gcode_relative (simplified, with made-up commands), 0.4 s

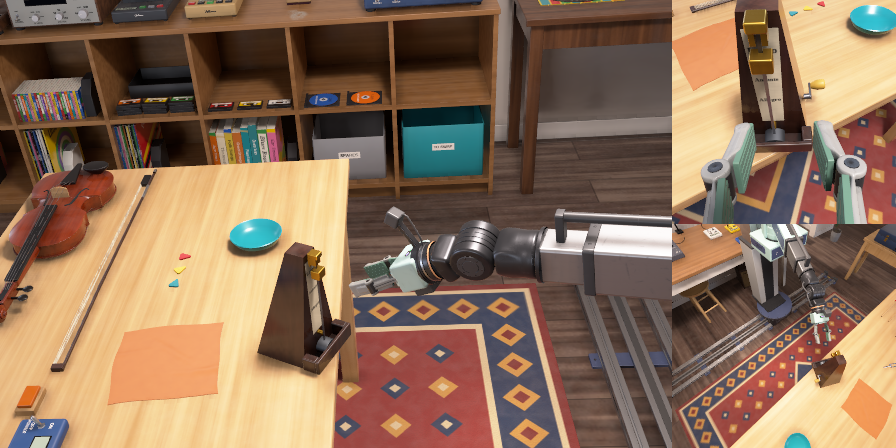R 785 -308 183, 77 -38 -50, -45 -90 0, 45. Camera 725 779 1011, 8 -83 -55, -100 -4 -8

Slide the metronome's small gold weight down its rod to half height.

G91 G1 X4.8 Y2.0 Z-1.0
